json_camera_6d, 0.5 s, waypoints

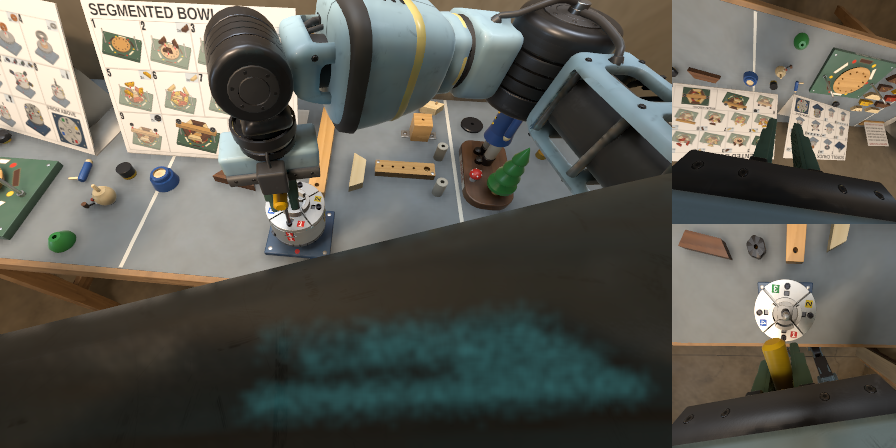R -78 -34 441, 0 51 86, 99 -13 7, 18. L -476 -97 318, -14 -7 99, -98 -14 -14, 21. Base. Head -15 60. Camera 542, 0 -50 -87
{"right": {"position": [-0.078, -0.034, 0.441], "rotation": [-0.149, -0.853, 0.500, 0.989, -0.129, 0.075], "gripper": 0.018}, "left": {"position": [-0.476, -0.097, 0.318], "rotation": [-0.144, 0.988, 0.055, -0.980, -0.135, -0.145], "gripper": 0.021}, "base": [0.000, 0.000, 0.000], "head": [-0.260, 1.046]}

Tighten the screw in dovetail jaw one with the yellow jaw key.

{"right": {"position": [-0.077, -0.035, 0.442], "rotation": [0.820, -0.496, 0.286, 0.572, 0.707, -0.415], "gripper": 0.000}, "left": {"position": [-0.476, -0.098, 0.318], "rotation": [-0.144, 0.989, 0.047, -0.980, -0.136, -0.142], "gripper": 0.021}, "base": [0.000, 0.000, 0.000], "head": [-0.260, 1.046]}
